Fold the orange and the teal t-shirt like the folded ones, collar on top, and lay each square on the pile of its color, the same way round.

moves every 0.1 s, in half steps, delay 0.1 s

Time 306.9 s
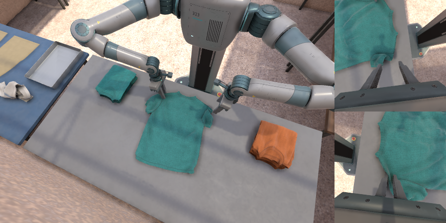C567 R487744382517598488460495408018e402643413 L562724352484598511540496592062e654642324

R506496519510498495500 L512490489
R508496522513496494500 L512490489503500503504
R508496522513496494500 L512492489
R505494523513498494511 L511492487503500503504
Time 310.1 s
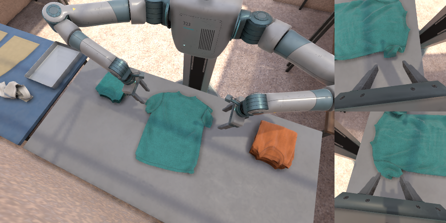C567 R462721369528596498470506405070e379628419 L565719332476596515533494594090e665641329

hold
hold
hold
hold
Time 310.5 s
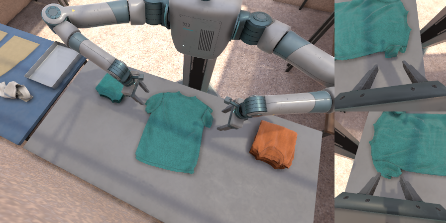C567 R461722368528596498470507405070e379628418 L564719331476596516533493594090e664642328

hold
hold
R504492470501510503497 L501498504501490496497
R508484437503522505500 L502498507502478494500
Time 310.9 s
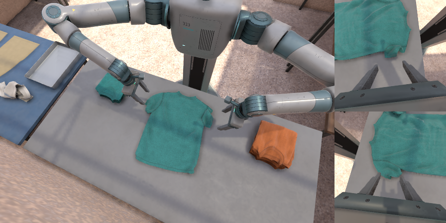C567 R461721367528596498469507405067e379628418 L565719331476596515533493594087e664642328

R513480411503530505500 L501498509504470493497
R516480400502534507495 L501500509505466491493
R519482399502536507500e542472413 L501500509505466491500
R518482401502536507500e546472414 L501500511505466491497
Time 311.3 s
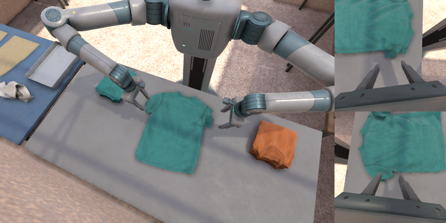C567 R463719352524597495453507412062e384624405 L565719332478597514516489598080e663641327

R520484403502536507500e549472415 L501500511505466491500
R521486404502536507495e551478418 L500500513505466491497
R525488407502536507500e554478419 L498500512505466491500
R526490410502536507500 L499500510505466491496
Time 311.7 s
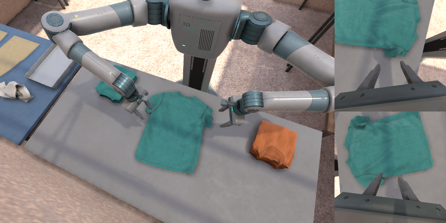C567 R467717337519598492436507423057e392620392 L565719333480597513496486599074e662641326

R529490413502536507500 L499500510505466491500
R530492417502536507495 L499500510505466491497
R535494421502536507500 L499500510505466491500
R535494425502536507500 L497500509505466491497
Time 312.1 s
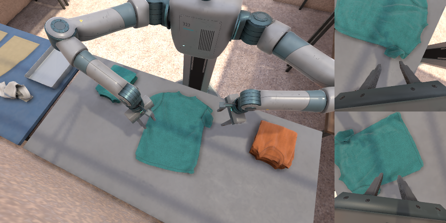C567 R471716323514599491422505437052e401617380 L564720335483598512477484596067e660641325

R539496429502536507500e570488430 L496500511503466491500
R541496434502536507496e573488434 L496500511503466491496
R544498437501534504500e571492437 L496500511505466491500
R547500440499532504500 L495502509505466491500
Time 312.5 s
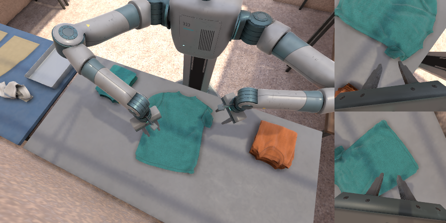C567 R478715312508599491411503454048e412615370 L564720336486598511459484590060e657640323

R549502442499530504500 L496502507505468491500
R549504442499528504496 L495502509503470492495
R551506443497528503500 L495504509502472494500e482496490
R551510443497528503500 L495504509500472494497
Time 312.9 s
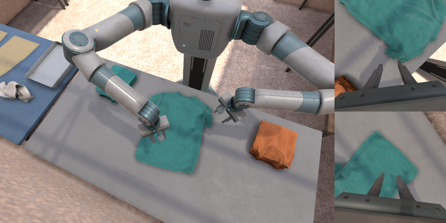C567 R486716302504599490405501469044e423616361 L563721337488599511443484581055e655640321

R552512444497528503500 L493506508502472494500
R552514444499528504495e582514451 L492506510502472494500
R554516444499528504500 L492508510502472494500
R558518446497528503500 L492508510500472494495
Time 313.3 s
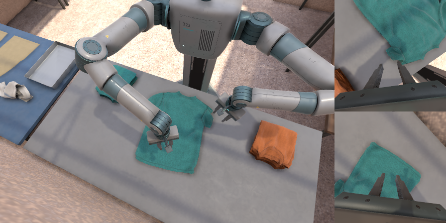C567 R494719293501599489401499484039e435618354 L562722338489599510431485571052e652640319

R559522448497528503500 L492510510500472494500
R559524448497528503497 L491510509500472494497
R561526451497528503500 L491512509502472494500
R563526451497528503500e597536463 L491512509502472494500
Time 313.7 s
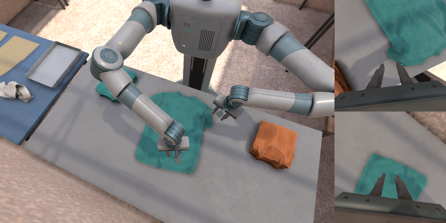C567 R504722284497599488400497499036e449622347 L561724339491599509420488559044e649641317

R564528454497528503500 L491512509502472494500
R568530455497528503496 L491512509502472494495
R569534458499528504500 L491514509502472494500
R570534460499528504500 L489514509500472494497
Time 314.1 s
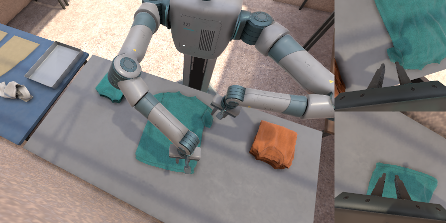C567 R514728277493599488401495515032e464628343 L560726340493599509412490546039e645643315

R571536463497528503500 L489516509500472494500
R570534466497528503500e603576488 L489514509500474494500
R552524477 L491510508501482496500
R529514489497512501497 L494504504501490498500
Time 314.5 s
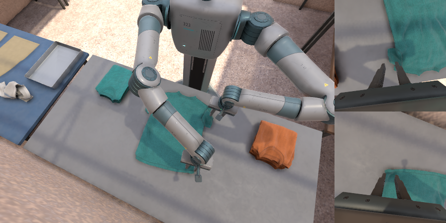C567 R525733271489599489405493529032e480639340 L559729341495600509406493533036e641644313

hold
hold
hold
hold
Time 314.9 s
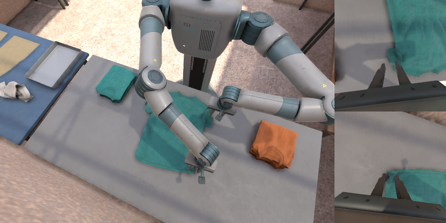C567 R527734270489599489405493532030e482640340 L558729341495599509405493532036e641645313

hold
hold
R499496504
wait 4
L499498504
R497496503
hold
hold
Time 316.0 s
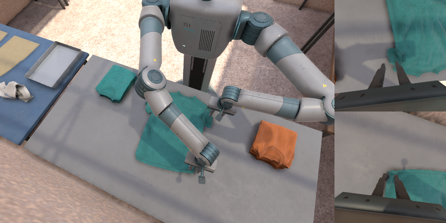C567 R527734270489599489405493531029e481640340 L558729341495599509405493532036e641645313

hold
R497510501503500499500 L497516501
R496522499 L497536501497500501496
R497534497504500499500 L498552499496500501500
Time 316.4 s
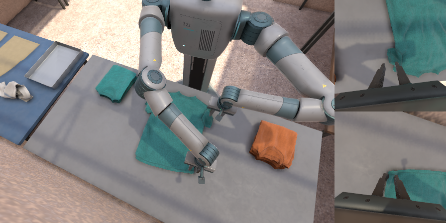C567 R526735270489599490405493531029e482641340 L558731341495600509405493532031e641646313

R495536496 L500558500e496532499
R495536496503500499500 L501558498496500501500
R494534498503500499500 L500556500496498501500
R496528499 L498544499
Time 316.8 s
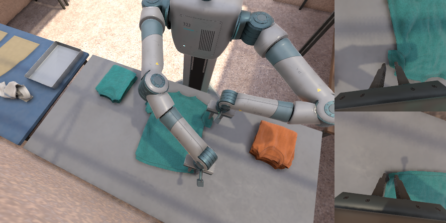C567 R526741269490599492405493531029e484647340 L558740340495600507405493532032e640652313

R498522499 L499530502
R499516502 L499518502
R499512502 L499514502
R499510504 L499512502
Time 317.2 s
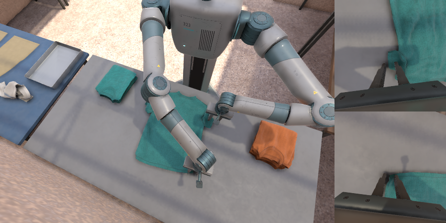C567 R526745269490599492405493531029e485650340 L558745340495600506405493531032e640655313

R499510504 L499510502
hold
L499504502
hold
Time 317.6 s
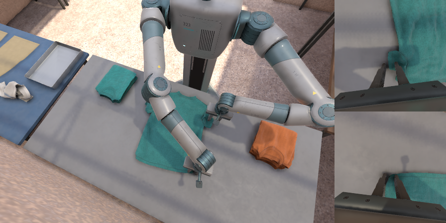C567 R526746269490599492405493531029e486651341 L558746340494600506405493531032e640656313

hold
hold
R497500503500500500496 L497502503500500500493
R494500504500500500491 L495502503500500500488
R492500506 L494504504
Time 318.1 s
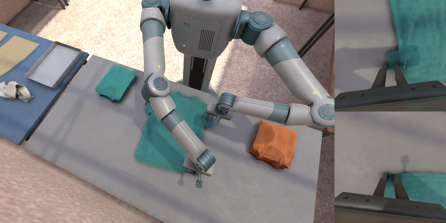C567 R525746269490599492405493531021e486651341 L558746341494600506405492531020e640656313

R490498505500500500493 L494504504499500497493
R490498505 L492504504
R492500504500500500496 L492504504499500497496
R492500504 L492504506
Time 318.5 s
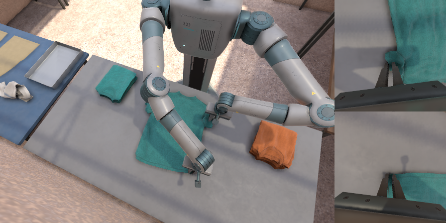C567 R524746269490599492405493531010e484651340 L557746341494600505405493531009e638656313

R492500504500500500497 L494504504500500500497
R492500506 L492504506
R492500506500500500495
R492500506 L492504506
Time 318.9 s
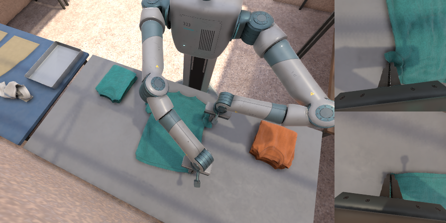C567 R523746269490599492405493531003e483651340 L556746341494600505405493532004e637656312

R492500506 L492504506
hold
hold
R495500503
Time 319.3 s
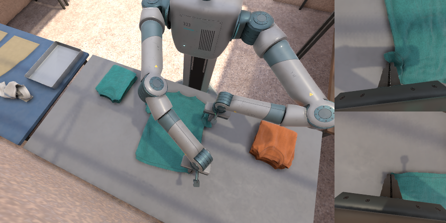C567 R523746270490599492405493531003e482650340 L555745341494600505405493531004e636656312

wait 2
R497496503497500497500 L499490504499500497500
R495492503496500494500 L496474505499500496500
R495488503494500492500 L494460506498500493500
R495486503492500491500e471482499 L492452506498500493500
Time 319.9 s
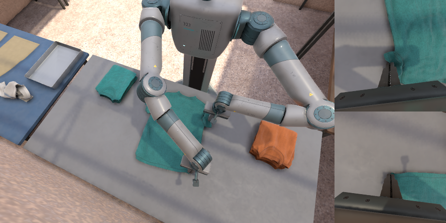C567 R522746270491599491405494531003e479649340 L555744341495600505405494532003e635655311

R496484505492500491500 L492450506497500491500
R496484505492500491500 L491452508
R496486505495500490500 L489454507498500493500e466462487
R492486504495502490500 L487456508498500493500
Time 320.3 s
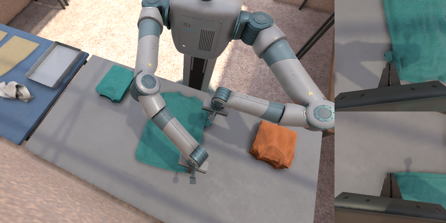C567 R522744270496599487405500531003e473645340 L554736342499600504405498532003e630650309

R492488504494500492500 L485456508498500493500
R488488504494500492500 L480458508498500493500
R487488506494500492500 L478458509498500493500
R485488508494500492500 L475460513498500493500
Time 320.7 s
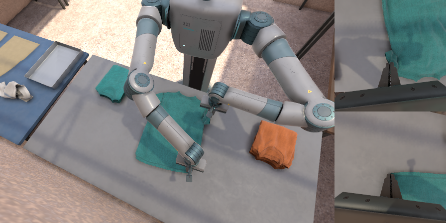C567 R521742270500599484405505531003e467643341 L551730343503600503405502532003e623644306

R484488509494500492500 L471460511498500493500
R482488509494500492500 L468462513498500493500
R480488508494500492500 L466462514498500493500
R480490508494500492500 L466466514498500493500
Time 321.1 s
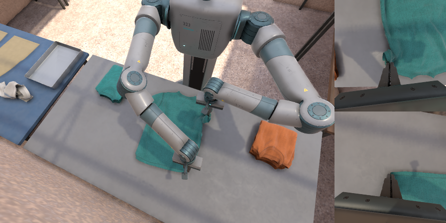C567 R518740271505598481405510531003e461641342 L547724344506600502405506531003e614639304

R485492508 L473474512497500495500
hold
hold
hold
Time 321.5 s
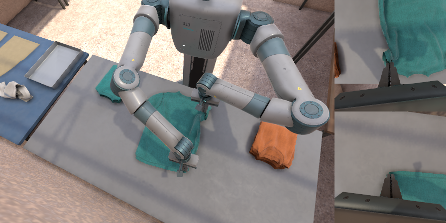C567 R516739271508598479406514531003e457640343 L543720346509600501405508531003e608637304

hold
hold
hold
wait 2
R492494504497502495500 L490488505499500496500
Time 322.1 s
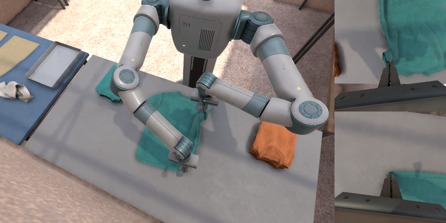C567 R516739272508598479406514531003e457640343 L543720346509600501405508531003e608637304

R485490506495502490500 L478478508498500493500
R479486506492502485500 L467472510495500490500
R477486507493500483500 L462474513496500488500
R478488508493500483500 L460480512496500488500
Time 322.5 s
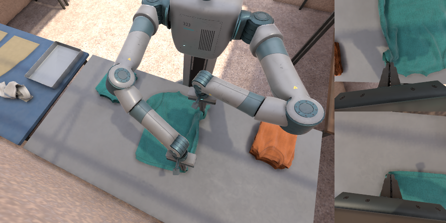C567 R513738272513596476407520531003e450640345 L539717347514599499406513531003e600633303

R480492508492500485500 L460486512496500488500
R481494506492502485500 L460496514496500488500
R480498508492502485500 L457506515496500488500
R480500508492500485500 L454516516496500488500
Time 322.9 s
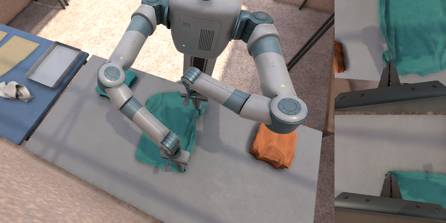C567 R510737273521594473409529530003e441640348 L533716348520598497407520531003e587632303

R479502506491500484500e453512520 L453526516496500488500
R481502506491500482500e453516520 L451536515496500488500e411520513
R481502506491502482500 L453540516496500488500
R483502507493502483500 L453542516495500490500
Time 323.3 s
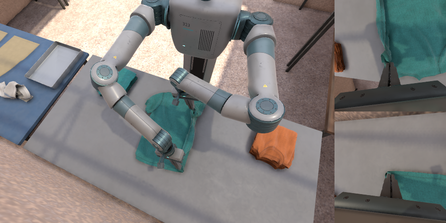C567 R507738273529590468412539529003e433642351 L525721351527596495409527530003e572634305

R485502508492502485500 L454540516495500490500
R487504506494500487500 L457540515497500491500
R485504506493500489500 L459536516496500492500
R487506506495500490500 L460534514496500492500
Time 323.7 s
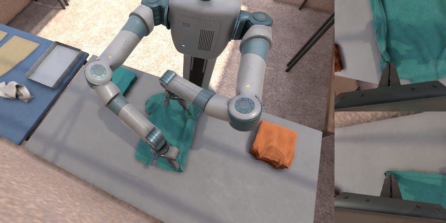C567 R505739274536587465416546528003e427645354 L518727353533594493410533530003e560639308

R487504506495500490500 L461534515496500492500
R489504507495500490500 L462532513
R489506507495502490500 L464532513497500495500
R490506505495502490500 L466532514497500495500
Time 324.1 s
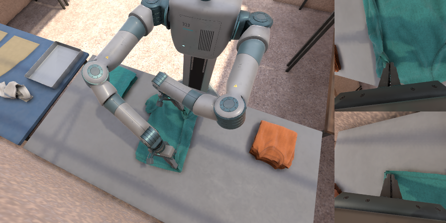C567 R502740275540584463419551527003e423648357 L512732355536593492412537529003e551643312

R492506506495502490500 L468534515498500493500
R492506506494500492500 L468532513498500493500
R492506506494500492500 L470530513497502495500
L480522510497502497500
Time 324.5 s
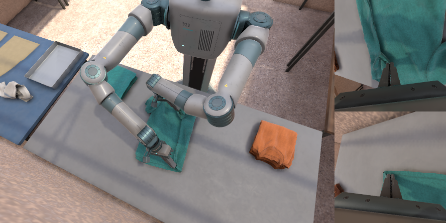C567 R501741275544580460421556526003e419651360 L506738357540591491413541529003e543648315

hold
L497504501498500499500
hold
hold
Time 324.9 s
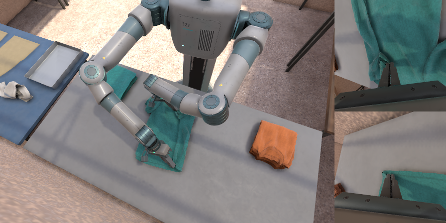C567 R500742275545579459422557525003e418652361 L505740357541591490414542529003e541649317

hold
R501498503 L501498503
hold
R503498503 L504498501
R506498502
hold
L504498501
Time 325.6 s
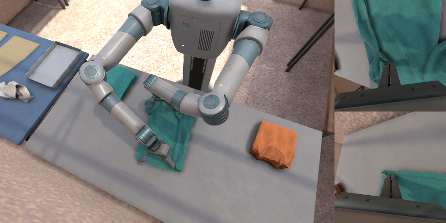C567 R500742276545579459422557525003e418652361 L505740357541591490414542529003e541649317

hold
hold
R501500503 L499502502
R499502502 L495506503
R497502501 L491510503
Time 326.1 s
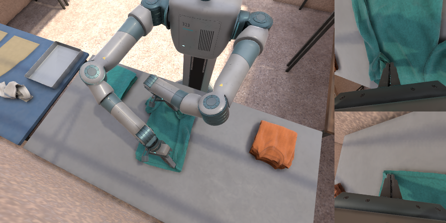C567 R500742275545579459422557525003e418652360 L505740357541591490414542529003e541649317

L491508503
R497500501 L492506504
L494504504
hold
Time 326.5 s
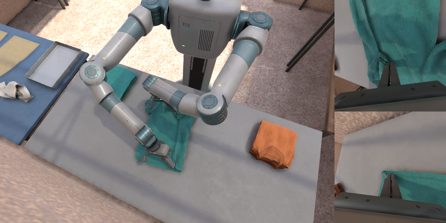C567 R500742275545579459422557525003e418653361 L503741357541591490414542529003e539651318

R501498503
hold
hold
hold
R503496503500500500510 L500498500500500500506
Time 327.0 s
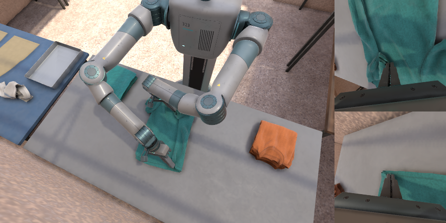C567 R499742275545579459422557525003e418653361 L503742358541591490414542529003e539651318

R501494503500500500515 L499496502500500500515
R501492503
R499492504 L499494502
R499492504 L499494502
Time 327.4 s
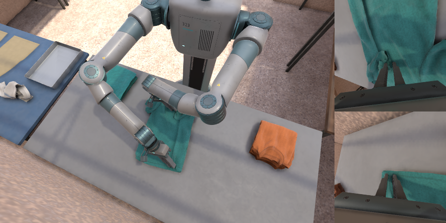C567 R499742275545579459422557525018e417652361 L502741358541591490414542529018e539651318

R497492503 L497494503
R494490504501500503500 L492490504501500503500
R490486505504500506500 L487486506501500504500
R483478507506500508500 L483478507503500505500
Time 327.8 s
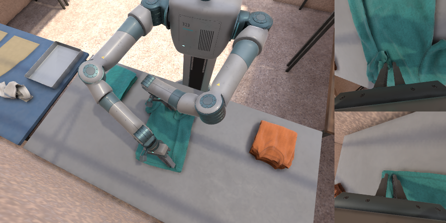C567 R498741276545580460422556526018e417651361 L501740358540591490414542529018e538650318

R478472509506500508503 L478472509502500507503
R473470512506498508500 L473468510502500507500
R471468511504498508500 L469468511502500507500
R478476509 L478476509
